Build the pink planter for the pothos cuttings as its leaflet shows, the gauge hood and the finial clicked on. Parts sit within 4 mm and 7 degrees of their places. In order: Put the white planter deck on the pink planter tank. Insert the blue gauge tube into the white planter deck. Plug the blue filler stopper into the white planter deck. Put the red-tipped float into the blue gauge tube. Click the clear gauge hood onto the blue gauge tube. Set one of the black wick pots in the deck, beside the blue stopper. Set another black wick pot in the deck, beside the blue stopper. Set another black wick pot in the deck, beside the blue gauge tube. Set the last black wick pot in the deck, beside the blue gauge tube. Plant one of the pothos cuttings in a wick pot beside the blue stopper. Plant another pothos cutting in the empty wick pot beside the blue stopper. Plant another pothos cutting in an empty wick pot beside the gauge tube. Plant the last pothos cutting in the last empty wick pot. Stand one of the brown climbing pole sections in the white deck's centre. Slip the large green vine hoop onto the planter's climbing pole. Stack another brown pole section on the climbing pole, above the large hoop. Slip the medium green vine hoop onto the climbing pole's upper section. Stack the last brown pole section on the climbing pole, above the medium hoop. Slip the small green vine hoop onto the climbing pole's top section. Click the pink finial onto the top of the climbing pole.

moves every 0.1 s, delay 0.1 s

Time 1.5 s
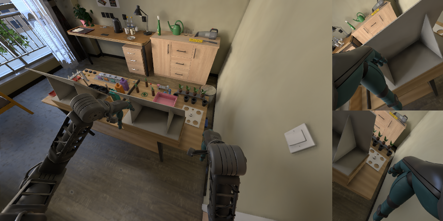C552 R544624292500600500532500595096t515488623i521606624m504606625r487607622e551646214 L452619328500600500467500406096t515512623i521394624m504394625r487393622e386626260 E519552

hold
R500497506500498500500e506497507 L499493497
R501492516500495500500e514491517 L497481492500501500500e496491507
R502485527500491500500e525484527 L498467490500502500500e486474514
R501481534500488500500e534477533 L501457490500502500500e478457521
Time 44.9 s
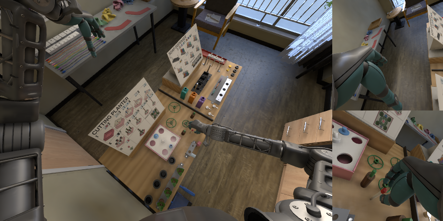C566 R547696298501600499433501575026t515526624i523567625m506567625r490540566e633601244 L432572355500600500499500400096t515512623i521394624m504394625r487393622e399575263 E490566

R500505500t500503500i500495500m500496500
Rt500503500i500495500m500496500
R500500500t500503500i500495500m500496500
Rt499503500i500495500m500496500
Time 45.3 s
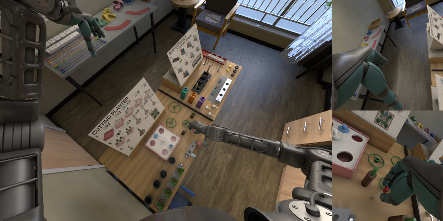C566 R547697298501600500434501575017t516529624i523561625m506562625r490540566e632603243 L432572355500600500499500400096t515512623i521394624m504394625r487393622e399575263 E490566

Rt499504500i500495500m500496500
Rt500504500i500495500m500496500
Rt500504500i500494500m500496500
Rt500504500m500495500
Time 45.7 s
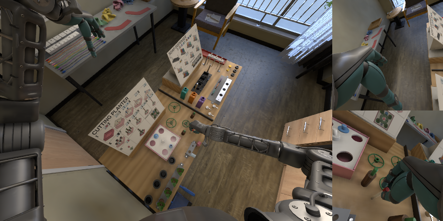C566 R547697298501600500434501575007t515534624i524554626m506557625r490540566e632603243 L432572355500600500499500400096t515512623i521394624m504394625r487393622e399575263 E490566

Rt500499500m500498500
R500499500t501504499i499498499m500499499
R500491500500501500500t501509497i499496498m500498498r500501498
R500480500500502500500t501513496i499495498m500496498r500500497
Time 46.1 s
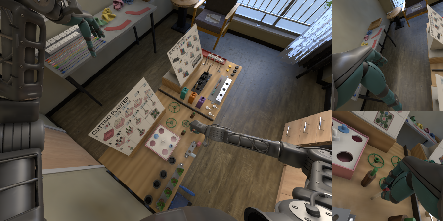C566 R547697298501600499434501575005t515533624i523552626m506556625r490540566e632603243 L432572355500600500499500400096t515512623i521394624m504394625r487393622e399575263 E490566

R500469500500505500500t501510497i499496498m500496498r500500497
R499463499500507500500t501507498i499497499r500500497
R492463495500508500500r500500497
R484468490500509500500r500500497
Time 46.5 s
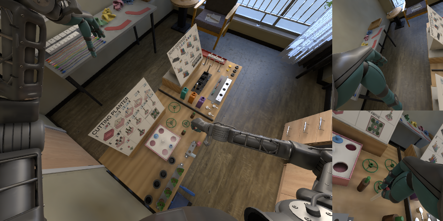C566 R546681297500600500442500581003t515536624i523551625m506556625r490541561e636596242 L432572355500600500499500400096t515512623i521394624m504394625r487393622e399575263 E490566

R474476483500511500500r500501497e493511505
R466483477500512500500t501508498i499496499m499495498r500501497
R461488475500513500500t501509497i499496498m499494497
R460490473499513500500t501510497i499495498r500501498
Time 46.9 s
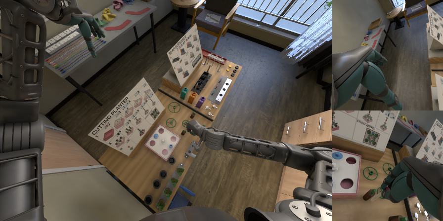C566 R534673289500600500455500589003t515536624i523551626m506556625r490541558e633601244 L432572355500600500499500400096t515512623i521394624m504394625r487393622e399575263 E490566

R459491472499512500500
R459492473500512499500r500501499
R462492474500511499500e455541502
R467494478500509500500
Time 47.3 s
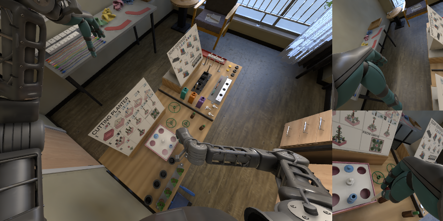C566 R514668276500600499475501597002t515536624i524550625m506556625r490543556e613626245 L432572355500600500499500400096t515512623i521394624m504394625r487393622e399575263 E490566

R477499485500506500500
R485504489500503499500
R493503495
R498501499500500500500
